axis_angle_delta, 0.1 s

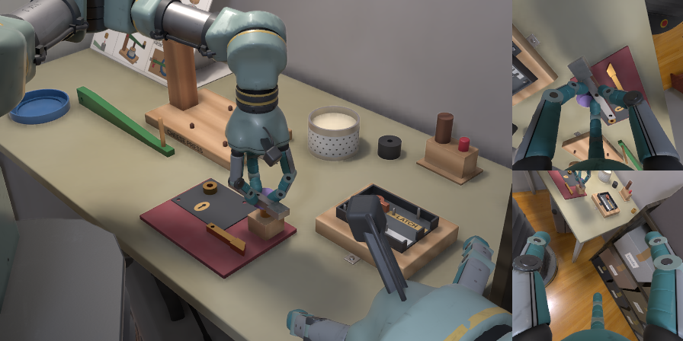R 430 -105 1062, 19 74 -65, 95 -30 -6, 142, tips 0 -82 147, 71 41 147, -71 41 147. L 377 413 840, -4 -3 -100, -81 -59 5, 20, tips 0 9 147, 18 -14 148, -17 -15 148. Base. Camera 285 -449 1448, 9 83 -55, 99 -13 -4

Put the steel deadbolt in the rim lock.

right position: 0.0 0.0 0.0; rotation: 0.29 -0.94 0.20 0.1
left position: 8.1 -1.6 0.6; rotation: 0.17 -0.38 -0.91 0.5; gripper: 0.5; thumb: 0.0 -2.7 -1.8; index: -0.7 1.9 -0.7; middle: 0.7 2.0 -0.7
base: 0.0 0.0 0.0
